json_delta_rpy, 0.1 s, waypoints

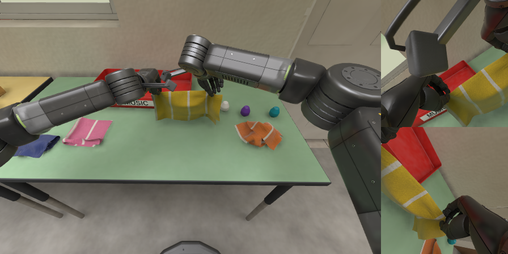R 628 -78 170, 0 -41 -91, 100 -1 1, 0, tips 16 44 122, 21 58 125, 4 57 124, -13 54 122, -28 56 109. L 632 124 175, 41 -6 -91, -91 2 -42, 0, tips 16 -44 123, 22 -55 126, 4 -54 124, -13 -49 121, -28 -52 109. Base. Head 0 40. Camera 141 0 513, 68 0 -74, 0 -100 0

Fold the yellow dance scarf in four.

{"right": {"position": {"x": -0.3, "y": 0.3, "z": 1.1}, "rotation": {"roll": 0.9, "pitch": 0.2, "yaw": 0.1}, "thumb": {"thumb_x": 0.8, "thumb_y": 5.3, "thumb_z": -2.1}, "index": {"index_x": -1.0, "index_y": -5.1, "index_z": -1.7}, "middle": {"middle_x": 0.1, "middle_y": -0.4, "middle_z": 0.1}, "ring": {"ring_x": 0.0, "ring_y": 0.3, "ring_z": 0.0}, "little": {"little_x": 0.1, "little_y": 0.0, "little_z": 0.0}}, "left": {"position": {"x": 0.0, "y": 0.5, "z": -0.4}, "thumb": {"thumb_x": 0.0, "thumb_y": -7.9, "thumb_z": -3.5}, "index": {"index_x": -1.4, "index_y": 7.4, "index_z": -2.6}, "middle": {"middle_x": 0.1, "middle_y": 1.4, "middle_z": -0.7}, "ring": {"ring_x": 0.0, "ring_y": 0.1, "ring_z": 0.0}, "little": {"little_x": 0.1, "little_y": 0.0, "little_z": 0.0}}, "base": {"forward": 0.1, "left": -0.8, "turn_left": 0.0}, "head": {"pan": 0.7, "tilt": 0.0}}
